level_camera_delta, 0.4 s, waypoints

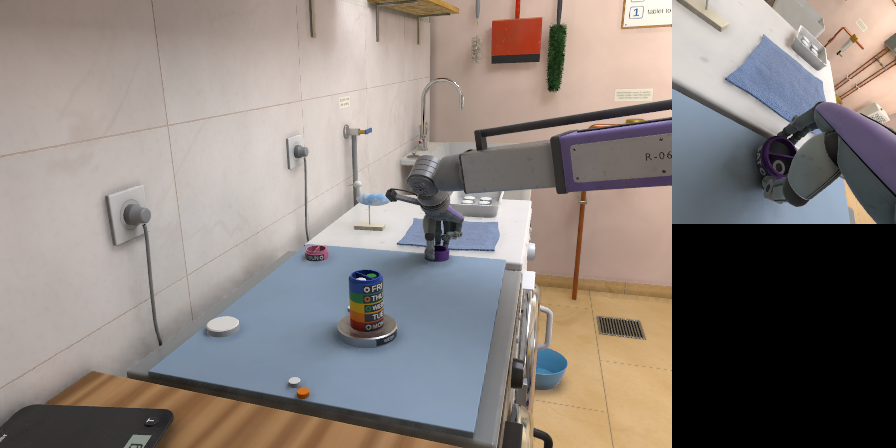R 218 429 1196, 0 100 0, 50 0 87, 51, tips 15 14 122, 24 79 123, 6 80 123, -8 31 75, -18 32 68. Base. Camera 1307, -1 28 96, 100 4 0

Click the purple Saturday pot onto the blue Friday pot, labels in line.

R497486495500497500484t501522495i499487499m500487497r500499495l502498494 B500500500
